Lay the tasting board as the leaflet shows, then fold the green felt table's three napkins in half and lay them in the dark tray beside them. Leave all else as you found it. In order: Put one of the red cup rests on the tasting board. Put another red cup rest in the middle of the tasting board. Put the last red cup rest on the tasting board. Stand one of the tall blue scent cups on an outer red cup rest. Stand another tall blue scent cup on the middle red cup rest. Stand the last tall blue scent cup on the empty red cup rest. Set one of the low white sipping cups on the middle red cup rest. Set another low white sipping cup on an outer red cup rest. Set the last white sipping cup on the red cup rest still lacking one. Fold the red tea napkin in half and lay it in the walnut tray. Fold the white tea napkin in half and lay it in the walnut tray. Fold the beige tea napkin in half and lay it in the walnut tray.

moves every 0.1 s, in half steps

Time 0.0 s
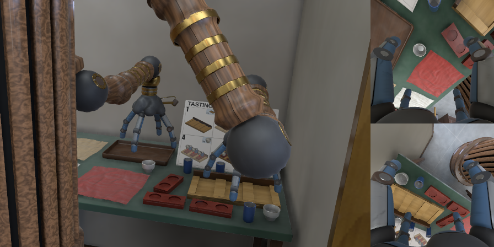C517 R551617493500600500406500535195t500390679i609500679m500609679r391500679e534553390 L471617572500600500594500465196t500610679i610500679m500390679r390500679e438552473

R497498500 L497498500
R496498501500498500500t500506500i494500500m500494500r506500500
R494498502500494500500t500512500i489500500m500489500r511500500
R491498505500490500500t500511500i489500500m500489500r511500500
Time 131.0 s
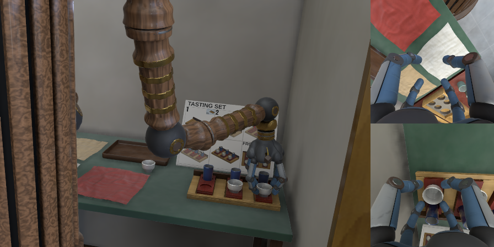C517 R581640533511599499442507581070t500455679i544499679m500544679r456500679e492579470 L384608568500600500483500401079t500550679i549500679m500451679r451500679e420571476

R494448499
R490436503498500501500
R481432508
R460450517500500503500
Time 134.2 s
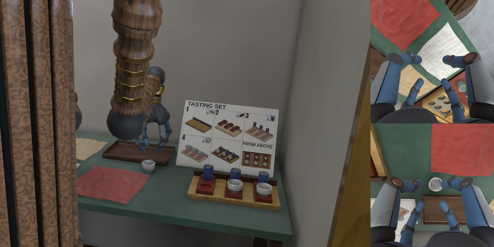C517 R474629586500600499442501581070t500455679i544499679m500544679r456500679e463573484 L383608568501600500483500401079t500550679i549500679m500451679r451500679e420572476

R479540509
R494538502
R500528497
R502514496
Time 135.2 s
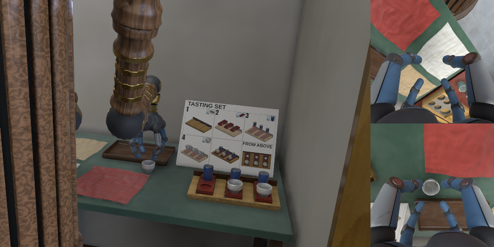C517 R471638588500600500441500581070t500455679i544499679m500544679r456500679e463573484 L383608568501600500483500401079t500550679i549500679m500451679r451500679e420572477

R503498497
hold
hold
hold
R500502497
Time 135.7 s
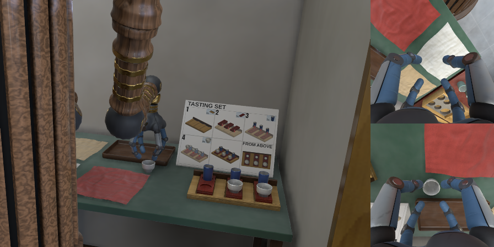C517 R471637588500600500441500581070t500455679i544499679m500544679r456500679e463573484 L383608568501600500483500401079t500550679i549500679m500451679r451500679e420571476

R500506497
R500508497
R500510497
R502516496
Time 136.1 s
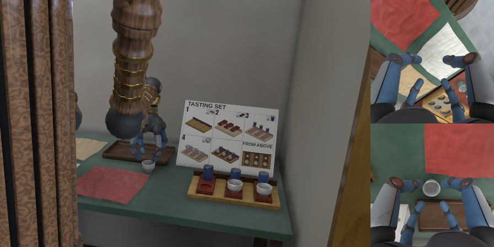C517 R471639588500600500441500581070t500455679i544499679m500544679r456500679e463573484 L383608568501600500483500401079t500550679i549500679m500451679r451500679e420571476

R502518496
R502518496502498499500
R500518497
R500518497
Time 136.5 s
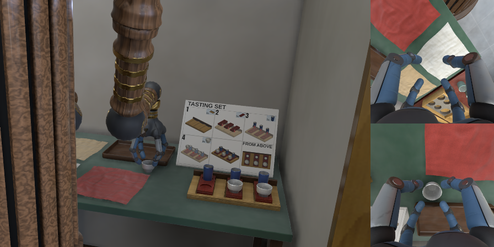C517 R472644587500600500441500581070t500455679i544499679m500544679r456500679e463574483 L383608568501600500483500401079t500550679i549500679m500451679r451500679e420571476

R499518498
R499516498
R500512497
R500508497
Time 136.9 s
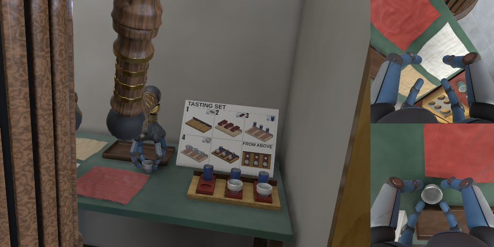C517 R472648587500600500441500581070t500455679i544499679m500544679r456500679e464574483 L383608568501600500483500401079t500550679i549500679m500451679r451500679e420571476

R499506498
hold
hold
R502498499
hold
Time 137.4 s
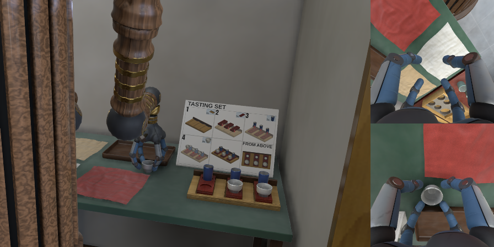C517 R472649587500600500441500581070t500455679i544499679m500544679r456500679e464574483 L383608568501600500483500401079t500550679i549500679m500451679r451500679e420571476

Rt500504500i496501500m500496500r503500500
Rt500509500i491501500m500491500r508500500
Rt500513500i487500500m500487500r512500500
Rt500513500i487500500m500487500r512500500
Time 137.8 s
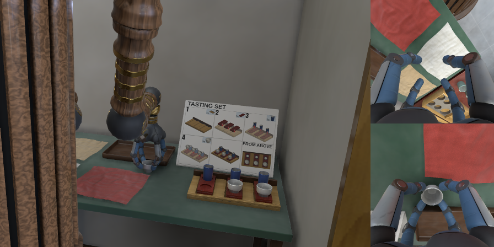C517 R472649587500600500441500581050t500465679i535500680m500535680r464500679e464573483 L383608568501600500483500401079t500550679i549500679m500451679r451500679e420571476

Rt500513500i487500500m500487500r512500500
Rt500503498i496500498m500497498r503500498
Rt500505496i491499495m500492495r508500496
Rt500508494i487499492m500487492r512499493
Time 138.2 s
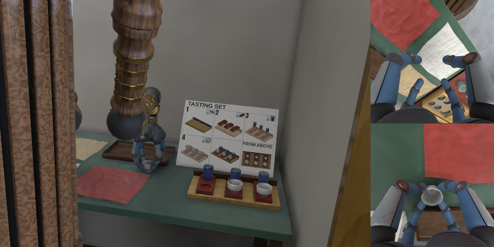C517 R472649587500600500441500581047t500467679i534500680m500533679r465500680e464573483 L383608568501600500483500401079t500550679i549500679m500451679r451500679e420571476

Rt500510495i485499493m500486493r514499494
Ri486499494m500487495
Rm500488495r513500495
hold
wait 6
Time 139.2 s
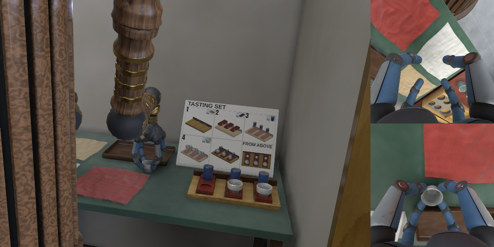C517 R472649587500600500441500581046t500467679i533500679m500533679r465500679e464573483 L383608568501600500483500401079t500550679i549500679m500451679r451500679e420571476

R500490497
R500480497
R499468498
R500460497
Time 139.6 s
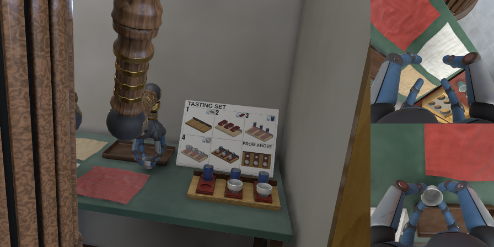C517 R472644587500600500441500581046t500467679i533500679m500533679r465500679e464574483 L383608568501600500483500401079t500550679i549500679m500451679r451500679e420571476

R502450496500502500500
R507446492
R519454482498500501500
R533468471
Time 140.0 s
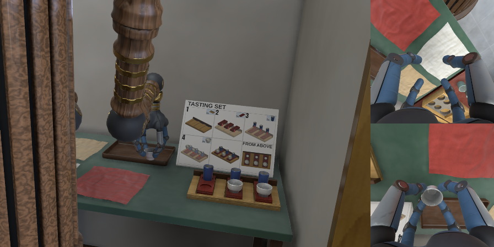C517 R475634585500600500441500581046t500467679i533500679m500533679r465500679e464574482 L383608568501600500483500401079t500550679i549500679m500451679r451500679e420571477

R544482465
R547492462e511510478
R548496461
R546496461
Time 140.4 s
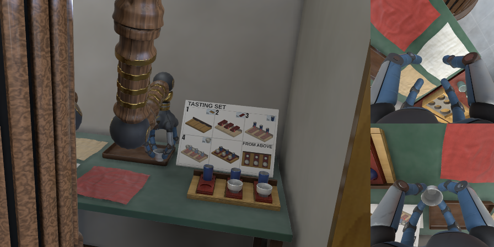C517 R485632577500600500441500581046t500467679i533500679m500533679r465500679e467577476 L383608568501600500483500402079t500550679i549500679m500451679r451500679e420571477

R546496461
R546496461
R547496460
R546496461
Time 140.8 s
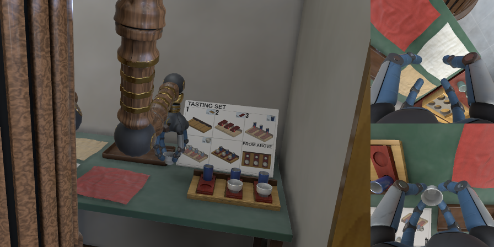C517 R495631569500600500441500581046t500467679i533500679m500533679r465500679e471580470 L383608568501600500483500401079t500550679i549500679m500451679r451500679e420571477

R546496461
R547496462
R546498461
R546496461
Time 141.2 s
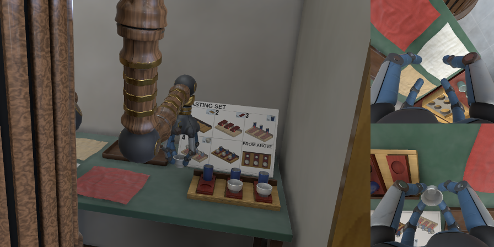C517 R505631561500600500441500581046t500467679i533500679m500533679r465500679e475582464 L383608568501600500483500401079t500550679i549500679m500451679r451500679e420571477

R546496461
R547496462
R546496461
R546496461
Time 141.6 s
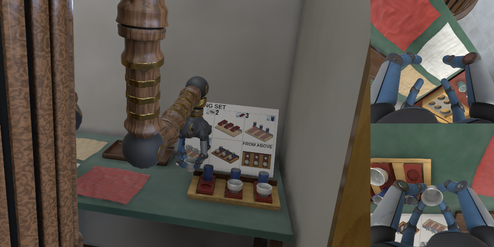C517 R516630553499600500441500581046t500467679i533500679m500533679r465500679e478583459 L383608568501600500483500401079t500550679i549500679m500451679r451500679e420571477

R546496461
R546496461
R544500462
R541506465t500509496i486498494m501488495r513499494
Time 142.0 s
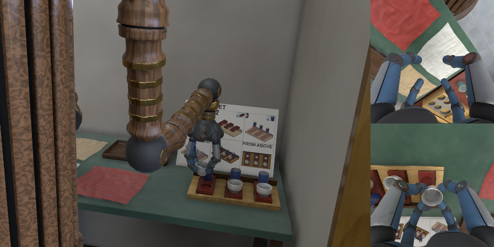C517 R526630545499600500441500581046t500467679i533500679m500533679r465500679e481584454 L383608568501600500483500401079t500550679i549500679m500451679r451500679e420571477

R528518475
R514528486
R503528495
R499520498
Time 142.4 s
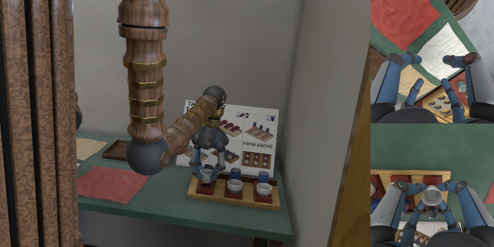C517 R529636542499600500441500581046t500467679i534500679m500532679r466500679e482584452 L383608568500600500483500401079t500550679i549500679m500451679r451500679e420571477

R499510498
hold
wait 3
R497498500
hold
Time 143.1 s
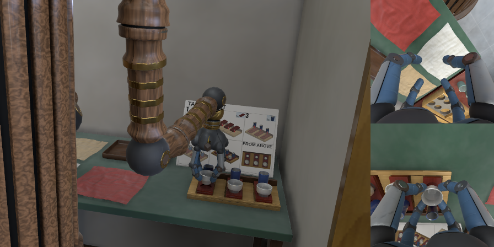C517 R529637542500600500441500581046t500467679i534500679m500532679r466500679e482584451 L383608568500600500483500401079t500550679i549500679m500451679r451500679e420571477

R496498498
hold
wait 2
R499500498
R500502500
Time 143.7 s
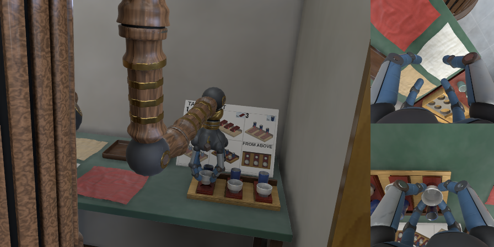C517 R529637542500600500441500581046t500467679i534500679m500532679r466500679e482584451 L383608568500600500483500401079t500550679i549500679m500451679r451500679e420571477

R500506500
R499506498
R499506498502500499500
R499506498
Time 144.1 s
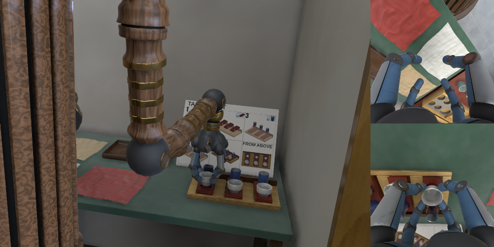C517 R529639543500600500441500581046t500467679i534500679m500532679r466500679e482584451 L383608568500600500483500401079t500550679i549500679m500451679r451500679e420571477

R499508498
R499508498i486499494m500488495r513498495
R499506498
R499506498
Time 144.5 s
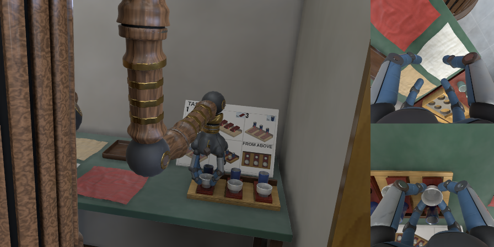C517 R529641543500600500441500581046t500467679i534500679m500532679r465500679e482584450 L383608568500600500483500401079t500550679i549500679m500451679r451500679e420571477

R499506498
R499506498
R499506498
R497506500
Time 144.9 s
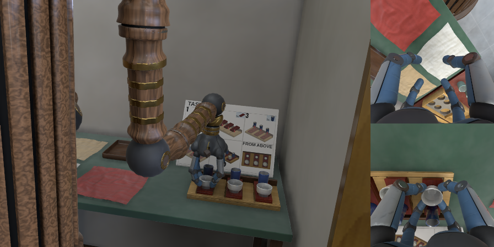C517 R529642542500600500441500581046t500467679i534500679m500532679r465500679e482584450 L383608568500600500483500401079t500550679i549500679m500451679r451500679e420571477

R497504500
R499504498
R499498498
hold
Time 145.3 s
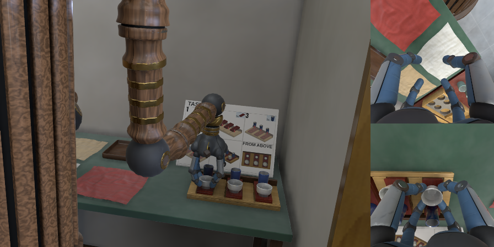C517 R529642543500600500441500581046t500467679i533500679m500532679r465499679e482584450 L383608568500600500483500401079t500550679i549500679m500451679r451500679e420571477

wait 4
Rt500505498i492499497m500494498r507499497
Rt500501500i499500500m500499500r501500500
Rt500499500i501500500m500501500r499500500
Rt500499500i501500500m500501500r499500500
Rt500498500i502500500m500502500r498500500
Rt500497500i502500500m500503500r498500500
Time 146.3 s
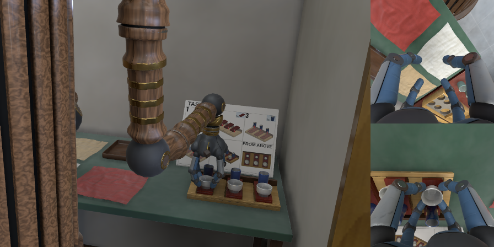C517 R529643543500600500441500581051t500464679i536500680m500535679r463499679e482584450 L383608568500600500483500401079t500550679i549500679m500451679r451500679e420571477

Rt500492499i508500499m500509499r492500499
Rt500492499i509500499m500510499
Rt500494500r494500500
Rm500504500
